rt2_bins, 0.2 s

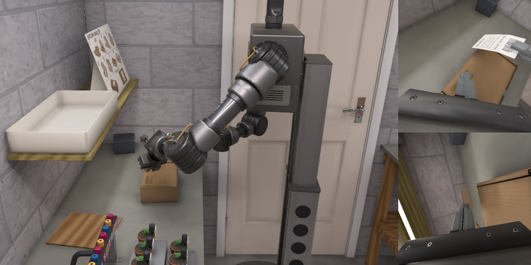R 503 -61 160, 93 -6 -36, -36 -5 -93, 0. L 533 71 130, 41 -53 -74, -79 -61 0, 0. Camera 141 1475 871, 11 -92 -37, -99 -13 1

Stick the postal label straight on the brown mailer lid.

0 114 149 127 131 120 129 254 128 128 128 128 128 128 252
